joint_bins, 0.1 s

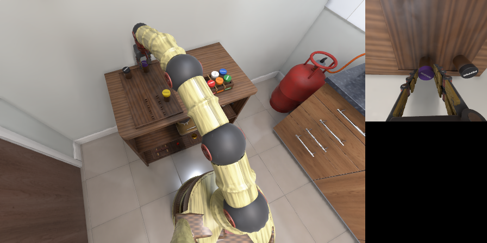R joints -27 50 15 45 1 47 0, 837 417 835, 34 18 -92, -46 89 1, 43. Torso joints 63. Camera 45 195 1535, 47 -1 -88, -2 -100 0

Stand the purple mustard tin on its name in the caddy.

128 127 126 127 128 131 128 71 128
